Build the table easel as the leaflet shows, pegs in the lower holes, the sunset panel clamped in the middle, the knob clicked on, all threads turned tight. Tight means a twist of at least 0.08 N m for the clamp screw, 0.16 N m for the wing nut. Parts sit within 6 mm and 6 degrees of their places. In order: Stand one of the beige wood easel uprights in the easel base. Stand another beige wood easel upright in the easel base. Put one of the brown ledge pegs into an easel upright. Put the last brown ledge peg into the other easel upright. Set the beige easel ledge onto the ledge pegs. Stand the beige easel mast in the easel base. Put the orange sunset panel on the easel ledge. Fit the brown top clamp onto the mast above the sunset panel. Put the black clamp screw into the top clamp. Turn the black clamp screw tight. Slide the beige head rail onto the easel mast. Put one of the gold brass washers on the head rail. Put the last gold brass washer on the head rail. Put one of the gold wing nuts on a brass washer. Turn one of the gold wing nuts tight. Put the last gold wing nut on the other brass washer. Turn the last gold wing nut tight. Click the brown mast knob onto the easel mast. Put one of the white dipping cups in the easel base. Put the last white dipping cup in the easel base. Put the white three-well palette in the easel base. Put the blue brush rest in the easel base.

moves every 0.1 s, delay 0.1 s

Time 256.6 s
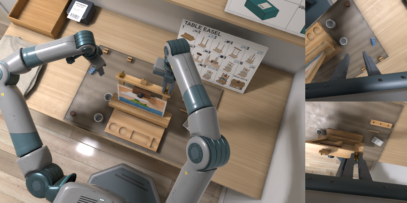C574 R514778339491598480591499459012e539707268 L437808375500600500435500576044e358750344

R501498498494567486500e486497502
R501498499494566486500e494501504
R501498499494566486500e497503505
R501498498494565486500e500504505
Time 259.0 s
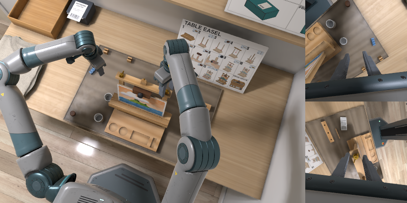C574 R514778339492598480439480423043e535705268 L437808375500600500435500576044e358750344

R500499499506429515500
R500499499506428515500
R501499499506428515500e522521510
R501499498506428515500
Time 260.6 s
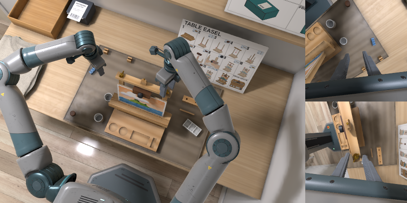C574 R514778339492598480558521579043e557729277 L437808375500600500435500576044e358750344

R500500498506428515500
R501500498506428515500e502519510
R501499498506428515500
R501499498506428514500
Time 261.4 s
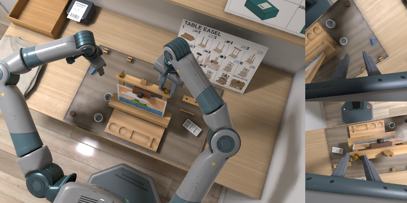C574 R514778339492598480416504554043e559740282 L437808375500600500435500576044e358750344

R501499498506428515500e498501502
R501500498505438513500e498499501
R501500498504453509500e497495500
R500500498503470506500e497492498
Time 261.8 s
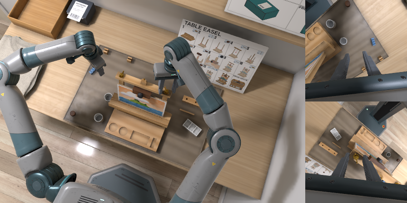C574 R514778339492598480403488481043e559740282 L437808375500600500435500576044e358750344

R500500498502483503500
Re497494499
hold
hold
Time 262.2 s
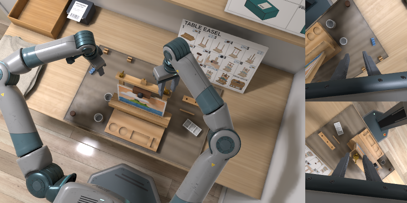C574 R514778338492598480409485461043e559738281 L437808375500600500435500576044e358750344

R500499499500500500460
R500499499500500500460
R500499498500500500471
R501499498
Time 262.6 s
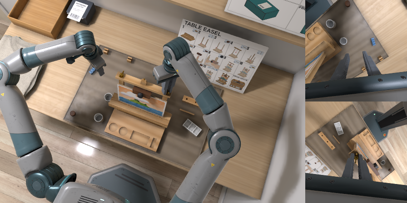C574 R514778339492598480409485461012e559737281 L437808375500600500435500576044e358750344

hold
R501499498499513498500
R501499498497534493500e494484495
R501499498496553489500e492476491
R501499498495564487500
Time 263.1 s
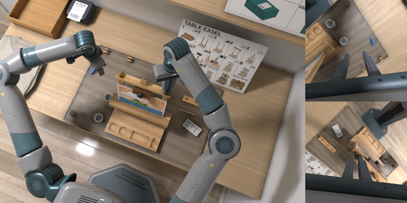C574 R514778339492598480403488480012e559736280 L437808375500600500435500576044e358750344

R501499498495567486500
R501499499495569486500e490481494
R501499499495569486500
R501499498494569486500
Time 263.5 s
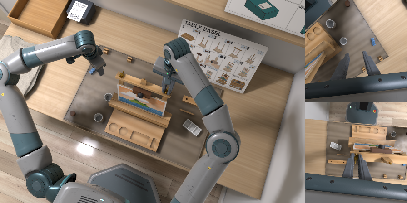C574 R514778339492598480414504551012e557728277 L437808375500600500435500576044e358750344

R501499498494569486500e487481494
R501499498494569486500
R501499498494569485500
R501499498495569485500e483481495
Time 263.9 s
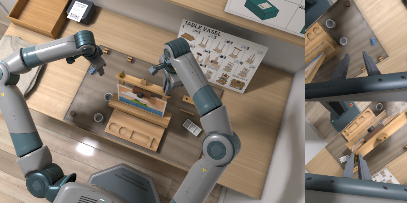C574 R514778339492598480475518595012e553722274 L437808375500600500435500576044e358750344

R501498498494569485500
R501498498495568486500
R501498498495568486500
R501498498495568486500
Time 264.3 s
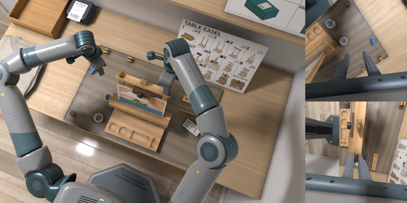C574 R514778338492598480550522584012e549715271 L437808375500600500435500576044e358750344

R501498498494568486500
R501498499494569485500
R501498499494569485500e474486499
R501498499494569485500
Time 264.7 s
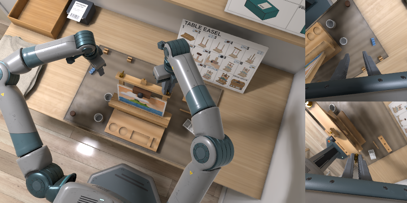C574 R514778339492598480596513524012e544710269 L437808375500600500435500576044e358750344

R501498498495568485500e471485498
R501498498495567486500
R501498498495567486500e484495501
R501498498495566486500e492500503
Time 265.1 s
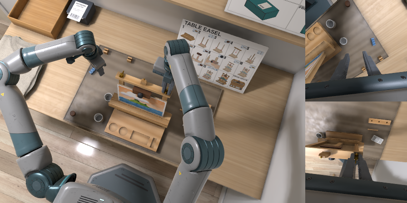C574 R514778338492598480587497451012e535705268 L437808375500600500435500576044e358750344

R501498499494566486500e500505505
R501498499494566486500e499504505
R501498498494566486500e499503505
R501498498494566486500e499503504
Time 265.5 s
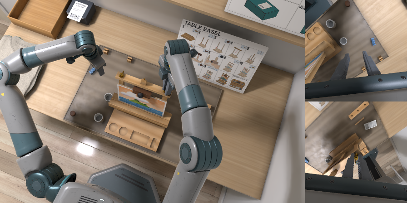C574 R514778339492598480531483406012e534705267 L437808375500600500435500576044e358750344

R501498498495566486500e497503504
R501498498494566486500e496503504
R501498498494566486500
R501498498494567486500
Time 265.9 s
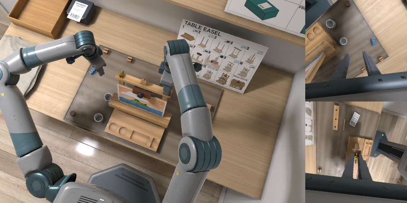C574 R514778339492598480458479412012e533704267 L437808375500600500435500576044e358750344

R501498498495564487500e480496503
R501498498496547490500
R501498498498527494500
hold
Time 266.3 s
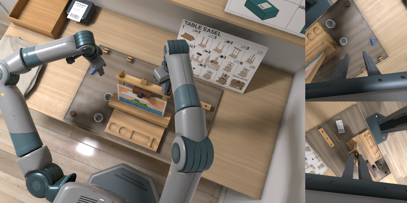C574 R514778338492598480412484456012e528702267 L437808375500600500435500576044e358750344

hold
hold
hold
R501498498500500500531
hold
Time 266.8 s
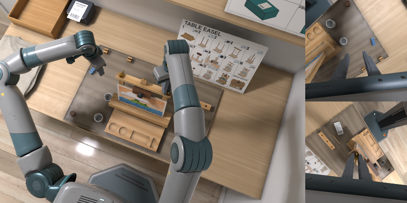C574 R514778339492598480409485461012e527702267 L437808375500600500435500576044e358750344

hold
hold
R500500499501488502500e512508506
R500500499503467507500
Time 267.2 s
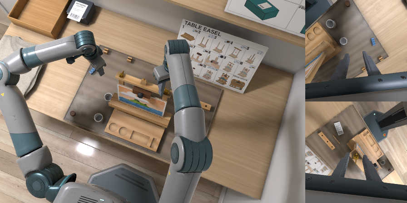C574 R514778338492598480409485461043e527702267 L437808375500600500435500576044e358750344

R501499499504447511500
R501499498505435514500
R501499498506430515500
R500499498506429515500
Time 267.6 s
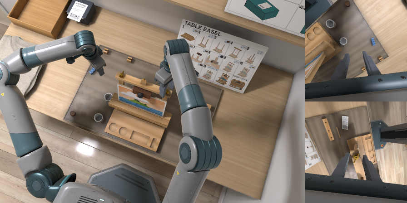C574 R514778339492598480438479424043e535705268 L437808375500600500435500576044e358750344

R500499498506428515500
R500499498506428515500e522521509
R501499498506428515500
R501499498506428515500
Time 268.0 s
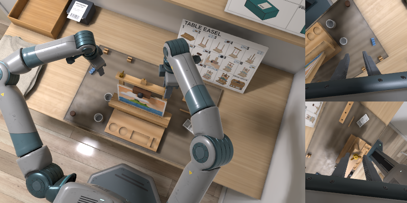C574 R514778339492598480514481403043e544711270 L437808375500600500435500576044e358750344

R501499498506428515500
R501499499506428515500e516522510
R500499499506428515500
R500499498506428515500
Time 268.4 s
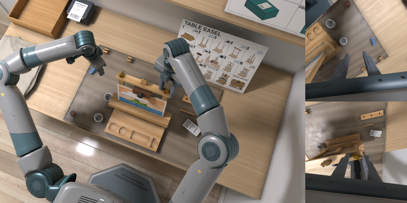C574 R514778338492598480582494443043e550718272 L437808375500600500435500576044e358750344

R500500498506428515500
R501500498506428515500
R501500498506428515500e509522511
R501499498506428515500
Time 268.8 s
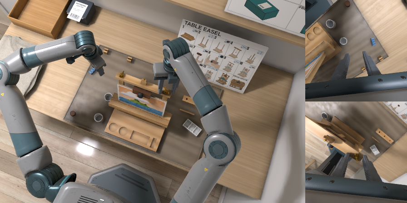C574 R514778338493598480598511519043e555724275 L437808375500600500435500576044e358750344

R500499498506428515500
R500499498506428515500
R500500499505428515500e502521511
R501500499505428515500
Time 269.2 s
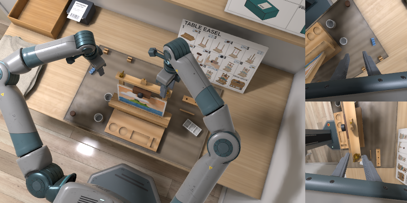C574 R514778338492598480551521583043e558731277 L437808375500600500435500576044e358750344

R501499499506428515500
R500499498506428515500
R501499498506428515500
R501500498506428514500e499516509
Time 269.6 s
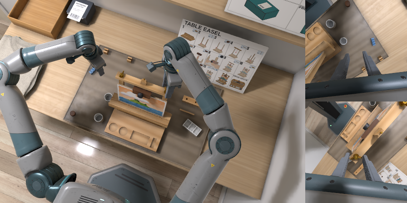C574 R514778339492598480473517595043e559737280 L437808375500600500435500576044e358750344

R500500498506428514500e498510506
R500499498506428514500e497504504
R500499498506427515500e498502502
R500499498506427515500e498502502
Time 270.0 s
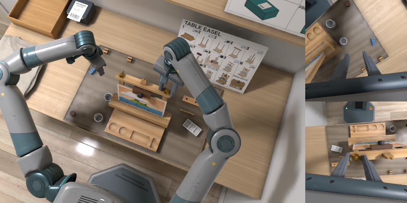C574 R514778339492598480412502547043e559741282 L437808375500600500435500576044e358750344

R501499498505436513500e498500501
R501500498504451510500e498496499
R501500498503468506500e498492498
R500500498502482504500
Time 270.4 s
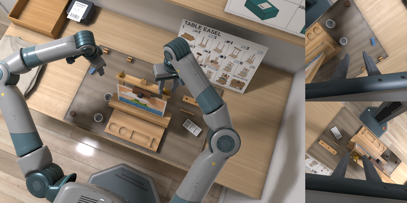C574 R514778339492598480404487476043e559740282 L437808375500600500435500576044e358750344

R500499498e498493498
hold
hold
hold
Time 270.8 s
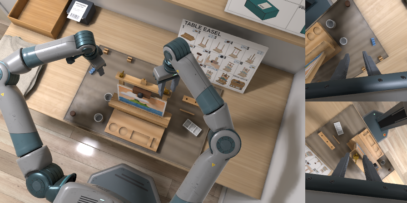C574 R514778338492598480409485461043e559738281 L437808375500600500435500576044e358750344

R500499499500500500460
R500499498500500500460
R500499498500500500460
R501499498500500500487
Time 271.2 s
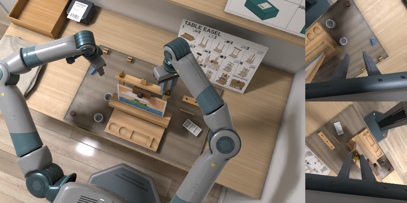C574 R514778339492598480409484461013e559737280 L437808375500600500435500576044e358750344

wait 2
R501499498499511497500
R500499498498532493500e495486495
R501499498496551489500e492477492
R501499498495563487500
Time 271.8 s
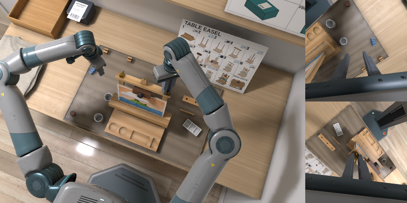C574 R514778339492598480405486471012e559736280 L437808375500600500435500576044e358750344

R501499498495567486500
R501499499494569486500e490481493
R501499499494569486500
R501499498494569486500
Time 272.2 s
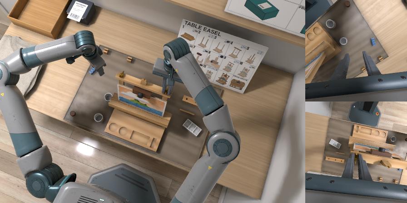C574 R514778338492598480409501541012e557729277 L437808375500600500435500576044e358750344

R501499498495569485500e487481494
R501499498495569485500
R501499498494569485500e483480494
R501499498494569486500
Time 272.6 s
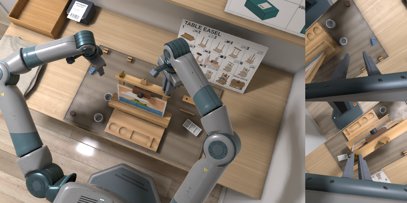C574 R514778338492598480464516592012e554722274 L437808375500600500435500576044e358750344

R501499498494569486500
R501499498495568486500
R501499498495567486500
R501499498494568486500
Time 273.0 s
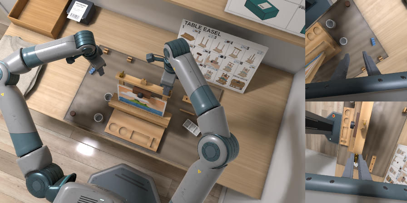C574 R514778338492598480540522589012e549716271 L437808375500600500435500576044e358750344

R501499498494568485500
R501499498494569485500e476485498
R501499498494569485500
R501499498494569485500
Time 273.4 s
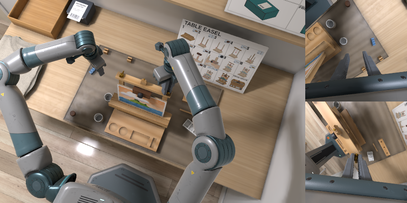C574 R514778338492598480592515536012e544711270 L437808375500600500435500576044e358750344

R501499498495569485500e472486498
R501499499495568486500
R501499499495567486500e483494501
R501499499495566486500e491499503
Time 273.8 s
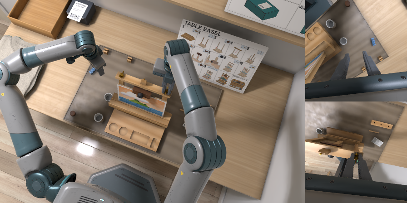C574 R514778338492598480592500461012e536705268 L437808375500600500435500576044e358750344

R501499499495566486500e495502504
R501498498494566486500e498503504
R501498498494566486500e500504504
R501498498494566486500e501504504
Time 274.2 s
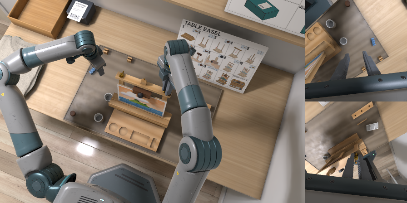C574 R514778339492598480533484407012e534704267 L437808375500600500435500576044e358750344

R501498498495566486500e499503504
R501498498494566486500e497503504
R501498498494566486500
R501498498494567486500
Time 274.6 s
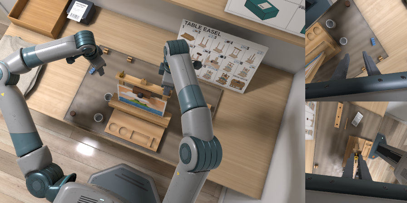C574 R514778339492598480469479408012e534704267 L437808375500600500435500576044e358750344

R501498498495565487500e480495502
R501498498496549490500
R501498498498529494500
hold
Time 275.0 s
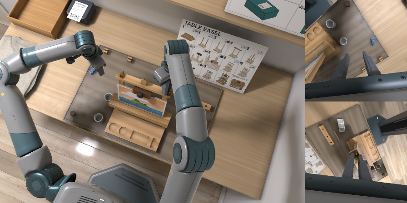C574 R514778338492598480414483451012e528702267 L437808375500600500435500576044e358750344

hold
hold
hold
R501499499500500500532
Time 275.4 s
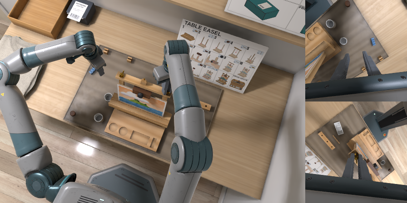C574 R514778338492598480409485461012e527702267 L437808375500600500435500576044e358750344

hold
hold
hold
R500499498501491502500e514509505
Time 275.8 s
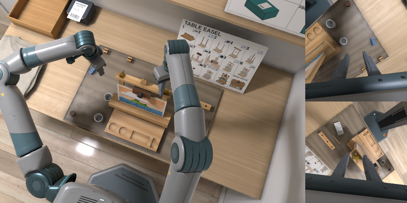C574 R514778339492598480409485461044e527702267 L437808375500600500435500576044e358750344

R500499498502471506500e534518508
R500499498504453510500e546525510
R502499498505441512500e548530512
R502499499506437513500
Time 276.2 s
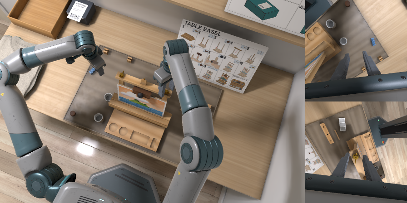C574 R514778338492598480427481434044e535705268 L437808375500600500435500576044e358750344

R501499499506435514500
R500499498505435514500
R500499498505435513500e515519509
R501499498505436513500
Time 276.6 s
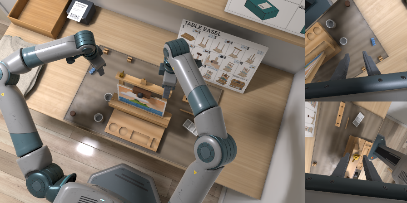C574 R514778338492598480492479402044e546713270 L437808375500600500435500576044e358750344

R501499498505436513500
R500499498505435514500e512519509
R500499498505434514500
R500499499506434514500
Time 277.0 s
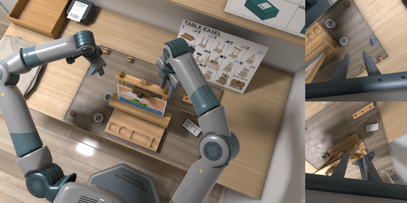C574 R514778338492598480561488421044e551718272 L437808375500600500435500576044e358750344

R500500499506434514500
R501500498506434514500
R501499498505434514500
R501499498505439512500e506518509
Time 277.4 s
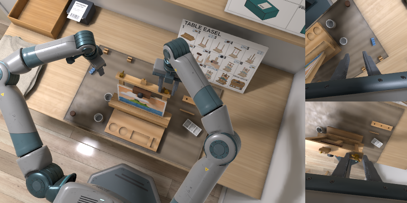C574 R514778339492598480598504482044e555724275 L437808375500600500435500576044e358750344

R500500498504452510500
R500500498503467507500e499504503
R500500498501481504500
R501500498501490502500e495495500
